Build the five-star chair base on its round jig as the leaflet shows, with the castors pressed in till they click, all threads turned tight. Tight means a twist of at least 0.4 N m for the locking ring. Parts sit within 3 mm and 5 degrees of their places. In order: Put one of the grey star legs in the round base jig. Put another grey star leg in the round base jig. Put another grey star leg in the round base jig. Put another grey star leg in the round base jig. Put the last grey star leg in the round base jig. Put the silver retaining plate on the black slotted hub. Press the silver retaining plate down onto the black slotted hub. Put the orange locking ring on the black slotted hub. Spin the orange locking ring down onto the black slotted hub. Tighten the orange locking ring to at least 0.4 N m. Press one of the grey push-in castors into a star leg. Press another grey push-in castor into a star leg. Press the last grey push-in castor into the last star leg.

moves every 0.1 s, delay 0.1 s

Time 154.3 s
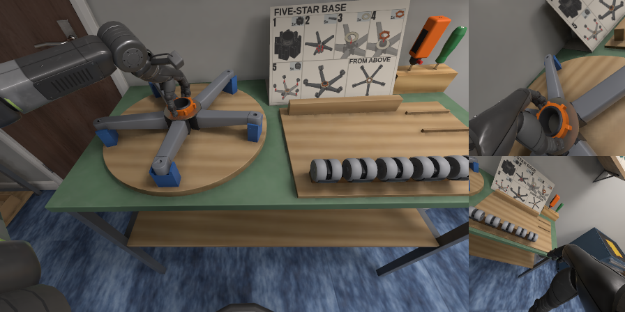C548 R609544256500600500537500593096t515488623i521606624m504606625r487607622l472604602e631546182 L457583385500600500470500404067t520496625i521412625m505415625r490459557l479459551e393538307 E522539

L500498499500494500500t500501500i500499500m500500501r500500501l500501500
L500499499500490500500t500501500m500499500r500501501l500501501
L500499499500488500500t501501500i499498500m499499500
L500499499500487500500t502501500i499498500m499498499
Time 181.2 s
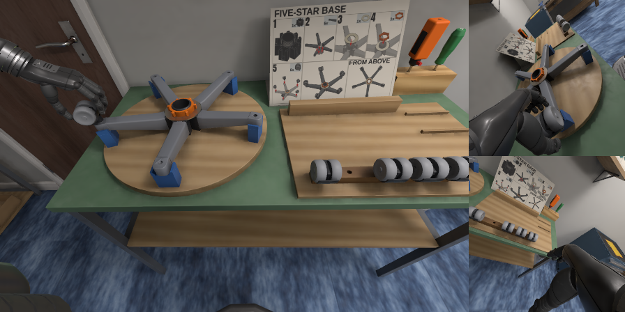C548 R610544257500600500537500593096t515488623i521606624m504606625r487607622l472604602e631546182 L399573366499600502403500474067t515494624i521412625m504412625r487413622l473410609e379549290 E522539

L504471499
L517464495500501500500
L532467490500502501500
L547481486500503501500
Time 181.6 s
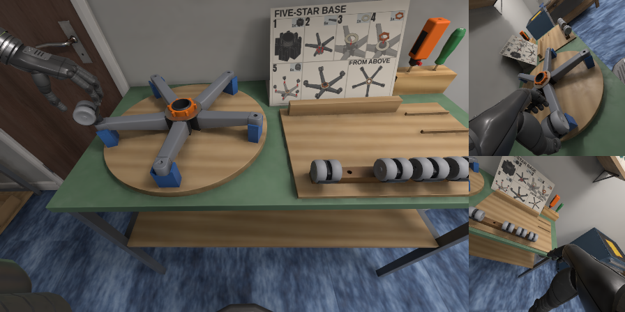C548 R610544257500600500537500593096t515488623i521606624m504606625r487607622l472604602e631546182 L401564366500600502403500474067t515494624i521412625m504412625r487412622l473410609e380547293 E522539

L555497483500503500500
L559506482500503499500
L560507482501503499500
L559507482500503500500
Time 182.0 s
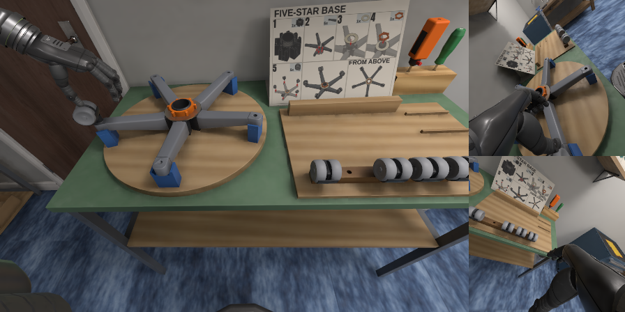C548 R610544257500600500537500593096t515488623i521606624m504606625r487607622l472604602e631546182 L423561359499600503402499479067t515494624i521412625m504412625r487412622l473410609e379548291 E522539

L560507481500503500500
L560507482500504499500
L560507482500504499500e506496512
L560507482500504499500
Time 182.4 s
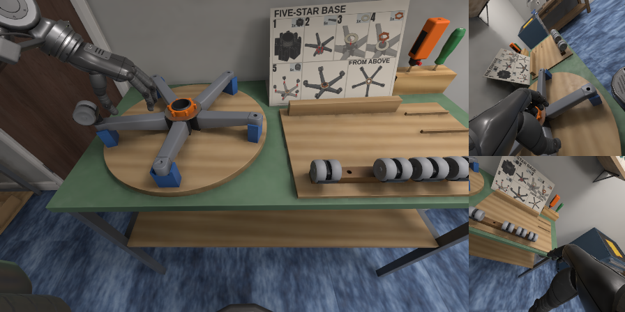C548 R610544257500600500537500593096t515488623i521606624m504606625r487607622l472604602e631546182 L446564352499600503401499483067t515494624i521412625m504412625r487412622l473410609e381548295 E522539

L560506482501503499500
L559507482501503499500
L559507482500503499500
L559507482500503500500
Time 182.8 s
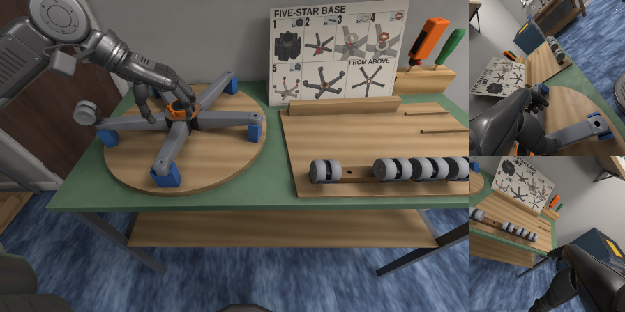C548 R610544257500600500537500593096t515488623i521606624m504606625r487607622l472604602e631546182 L468567345499600504401499487067t515494624i521412625m504412625r487412622l473410609e387546303 E522539

L559507482500503500500e529493529
L559506482501504500500e532492529
L559506482501504499500e534492528
L558506482500503499500
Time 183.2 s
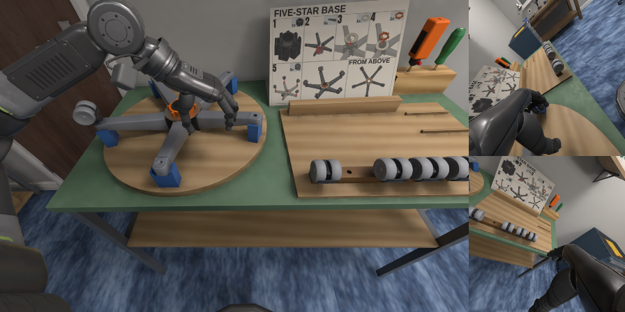C548 R610544256500600500537500593096t515488623i521606624m504606625r487607622l472604602e630546182 L491570338499600504400499492067t515494624i521412625m504412625r487412622l473410609e400544314 E522539

L558507482500503499500
L558507482501503500500
L559507482501504500500e550494524
L558507482e551492520
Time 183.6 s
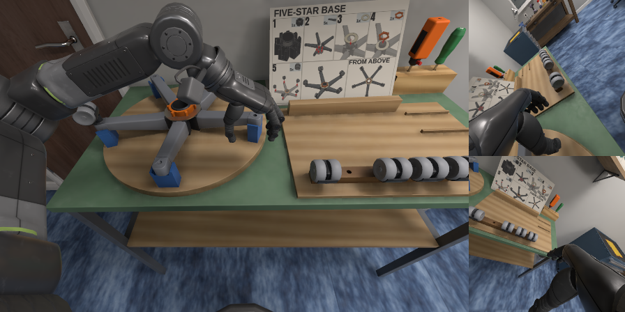C548 R610544256500600500537500593096t515488623i521606624m504606625r487607622l472604602e630546182 L511572332499600504400499496067t515494624i521412625m504412625r487412622l473410609e413542322 E522539

L557506482500503499500e551492516
L557506482501503499500
L554505483501504499500
L544505486
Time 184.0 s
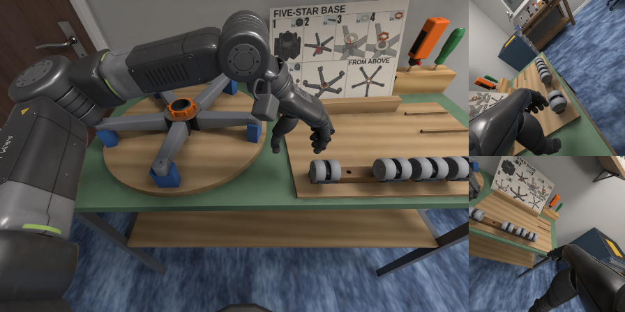C548 R610544257500600500537500593096t515488623i521606624m504606625r487607622l472604602e630546182 L536576324499600505400499500067t515494624i521412625m504412625r487412622l473410609e438539329 E522539

L531503490500502499500
L516501494
hold
hold
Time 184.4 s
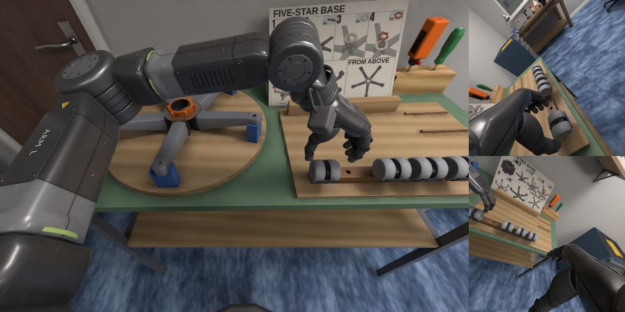C548 R609544257500600500537500593096t515488623i521606624m504606625r487607622l472604602e630546182 L547577321499600505400499503067t515494624i521412625m504412625r487412622l473410609e446540330 E522539

hold
hold
hold
hold
L497499500
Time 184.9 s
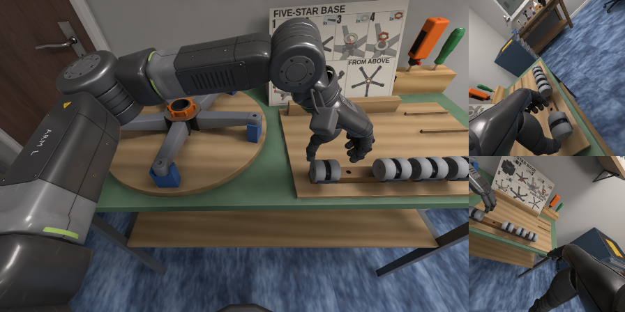C548 R609544257500600500537500593096t515488623i521606624m504606625r487607622l472604602e630546182 L547577321500600505400499503067t515494624i521412625m504412625r487412622l473410609e447540330 E522539

hold
hold
hold
L498507500
L497515500
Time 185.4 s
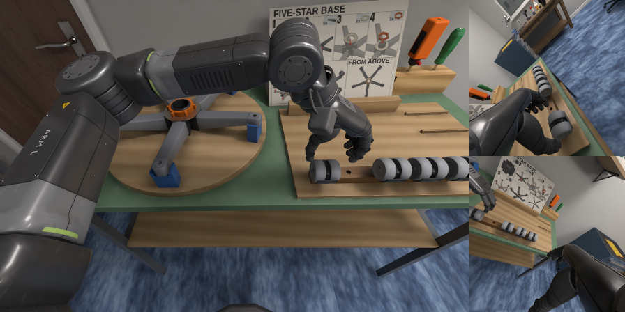C548 R609544257500600500537500593096t515488623i521606624m504606625r487607622l472604602e630546182 L547577321500600505400499503067t515494624i521412625m504412625r487412622l473410609e446540330 E522539

L496523500
L498523500e497510501
L498522499e498508501
L499518499
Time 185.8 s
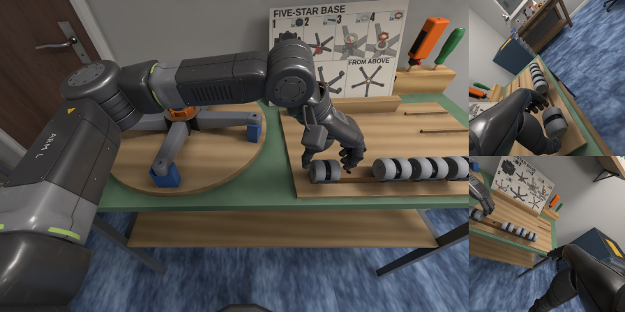C548 R609544257500600500537500593096t515488623i521606624m504606625r487607622l472604602e630546182 L546586321499600505400499503067t515494624i521412625m504412625r487412622l473410609e445544331 E522539

L499511499
hold
L499499500
hold
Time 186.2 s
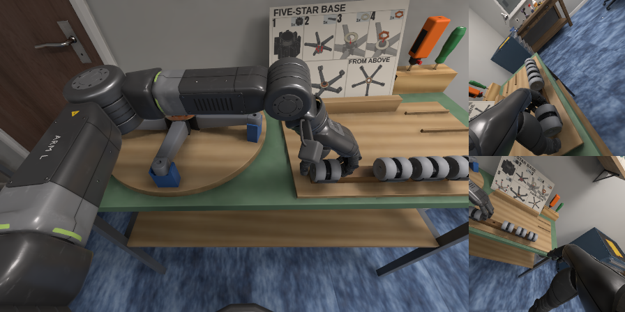C548 R609544256500600500537500593096t515488623i521606624m504606625r487607622l472604602e630546182 L546589321500600505400499503067t515494624i521412625m504412625r487412622l473410609e445545331 E522539

hold
Lt500494500i500505500m500505500r500505500l500507501
hold
Li500505500m500505500
Lt500495500i500505500m500505500r500505500l500503500
Lt500496500i500505500m500505500r500505500l500503500
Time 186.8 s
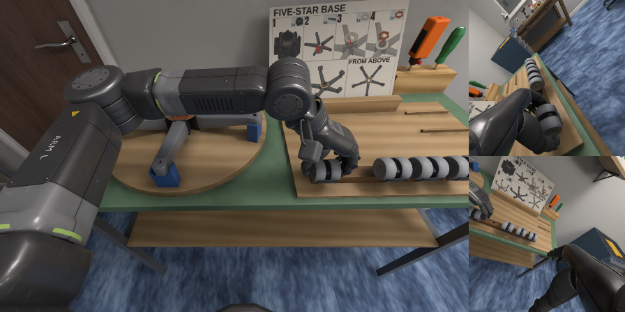C548 R609544256500600500537500593096t515488623i521606624m504606625r487607622l472604602e630546182 L546589321500600505400499503056t515489624i521418625m504417626r487417622l473417610e445545331 E522539

Lt500496500i500505500m500505500r500505500
Lt500496500i500505500m500506500r500505500l500503500
Lt500501500i500501500m500501500r500501500l500503500
Lt501486498i500507499m500504499r501502499l500504500
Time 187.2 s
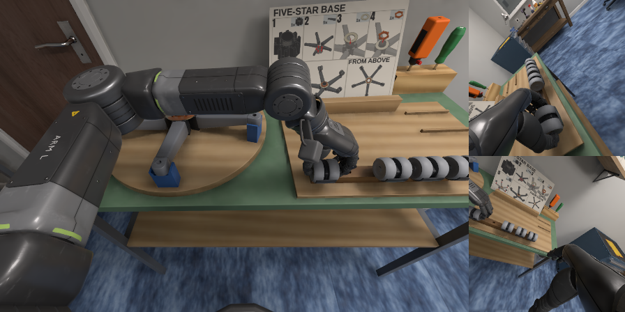C548 R609544256500600500537500593096t515488623i521606624m504606625r487607622l472604602e630546182 L546589321500600505400500503049t515486624i521422625m504422626r487422622l473422610e445545331 E522539

Lt502471494i500514498m501507498r501504499
Lt503460488i500520496m501511497r501506499
hold
Lt503461487i499523494m500514496l500503500
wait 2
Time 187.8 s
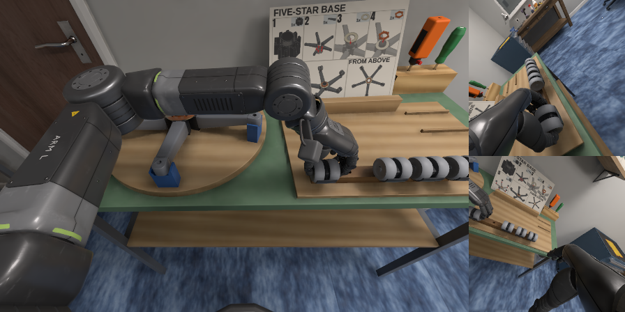C548 R609544256500600500537500593096t515488623i521606624m504606625r487607622l472604602e630546182 L546589321500600505400499503045t516482624i521423625m504422625r488422622l473427610e445545331 E522539

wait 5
L498492499
L498480499
L490469499
L475465499
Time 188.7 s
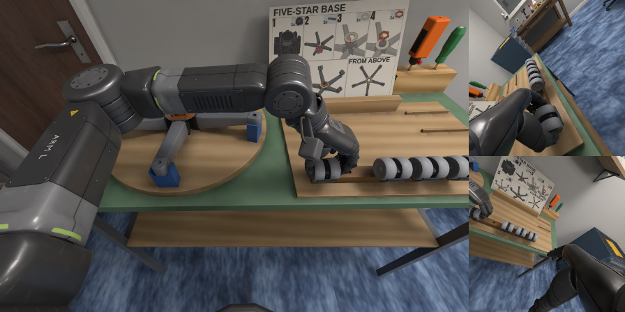C548 R609544256500600500537500593096t515488623i521606624m504606625r487607622l472604602e630546182 L546585321500600505400499503045t516482624i521423625m504422625r488423622l473427610e444543330 E522539

L459470500
L447479500499500500500e451495491
L442486500e446498487
L441490500e445500483
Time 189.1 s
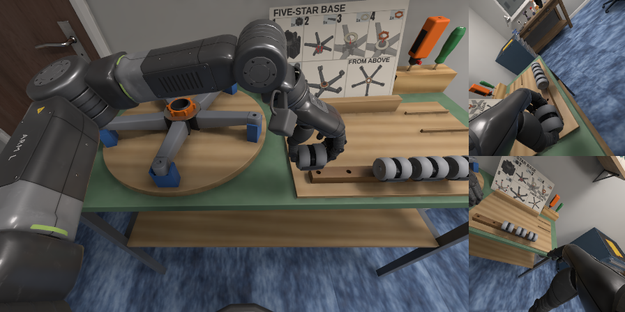C548 R609544256500600500537500593096t515488623i521606624m504606625r487607622l472604602e630546182 L531576321500600505400500503045t516482624i521423625m504422625r488423622l473427610e427540327 E522539

L441489500499500500500t501461487i500523495m501513497
L440490499
L440490499
L441490500499501501500
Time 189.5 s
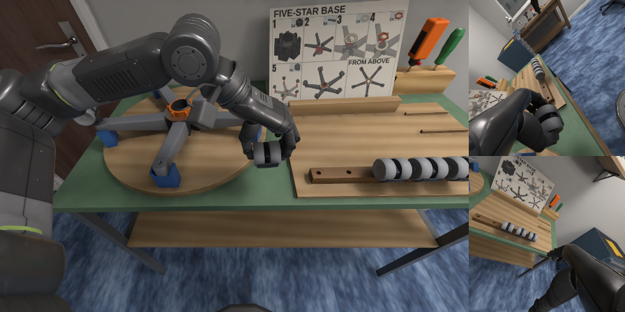C548 R610544257500600500537500593096t515488623i521606624m504606625r487607622l472604602e630546182 L509572321500600504400500503045t516482624i521423625m504422625r488423622l473427610e407543319 E522539

L441490500498501501500
L441490500
L441490500
L441490500499500500500
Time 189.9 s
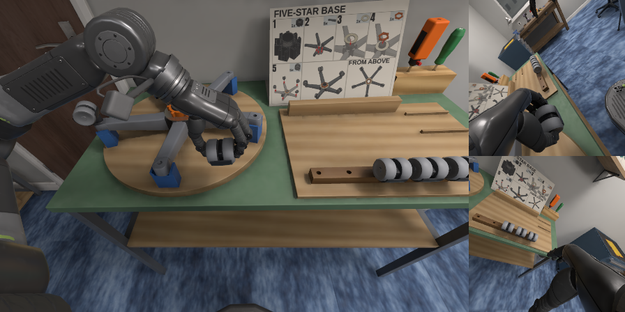C548 R610544257500600500537500593096t515488623i521606624m504606625r487607622l472604602e630546182 L487569321500600503400500503045t516482624i521423625m504422625r488423622l473427610e390546305 E522539

L441490500498500501500
L441490500
L448491500
L460493500499500500500
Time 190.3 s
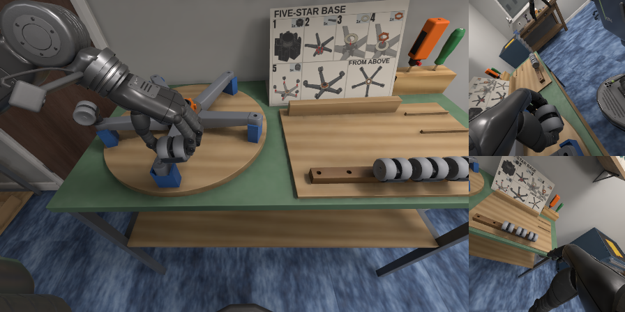C548 R610544257500600500537500593096t515488623i521606624m504606625r487607622l472604602e631546182 L465565322500600501400500503045t516482624i521423625m504422625r488423622l473427610e378548290 E522539

L475495501
L488497501
hold
hold
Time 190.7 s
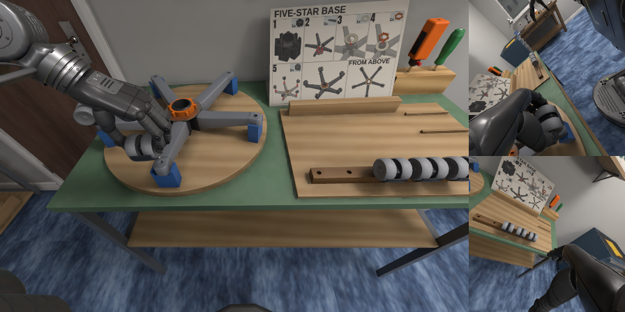C547 R610544257500600500537500593096t515488623i521606624m504606625r487607622l472604602e631546182 L456564322500600500400500503045t516482624i521423625m504422625r488423622l473427610e376549285 E522539

hold
hold
Lt500461487
L501500501
hold
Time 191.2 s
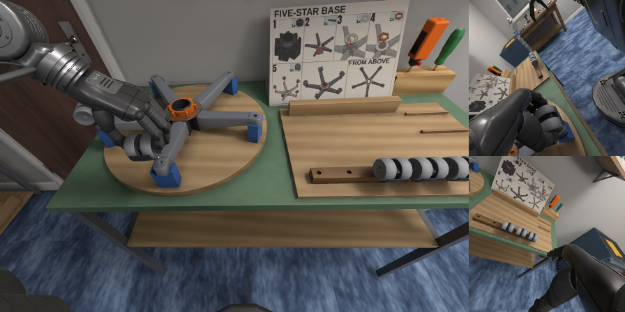C548 R610544257500600500537500593096t515488623i521606624m504606625r487607622l472604602e631546182 L456564322500600500400500503045t515482624i521423625m504422626r488423622l473427610e376549286 E522539

hold
hold
L501505500499500503500
L502510500499500505500
L502514500499500505500
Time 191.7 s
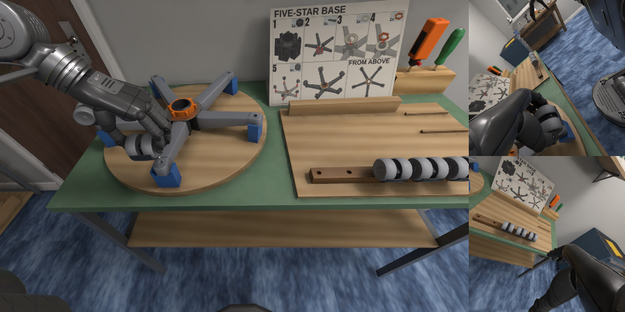C547 R610544257500600500537499593096t515488623i521606624m504606625r487607622l472604602e631546182 L456565322498600499400498503045t515482624i521423625m504422626r488422622l473427610e377549287 E522539

L501513501
L500513500
L499512500
L500511500
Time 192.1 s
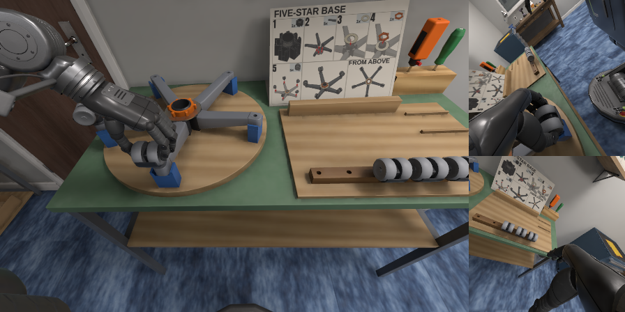C548 R610544257500600500537500593096t515488623i521606624m504606625r487607622l472604602e631546182 L456571322494600499400494503045t515482624i521423625m504422626r488422622l473427610e376549286 E522539

L500510500
L500510500
L500510500
L500513500
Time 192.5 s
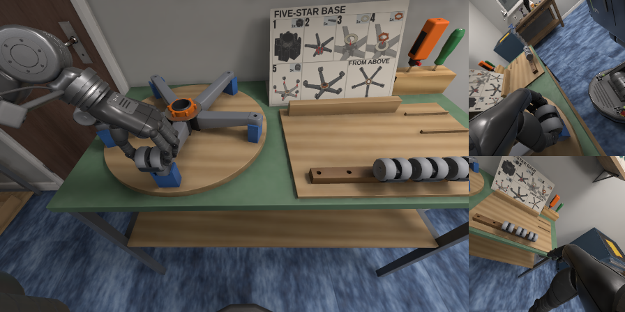C547 R610544257500600501537499593096t515488623i521606624m504606625r487607622l472604602e631546182 L456574322495600500400495503045t515483624i521423625m504422625r488423622l473427610e376550285 E522539

L499515501t504460487i499522495
L499514501
L499513501
L499507501
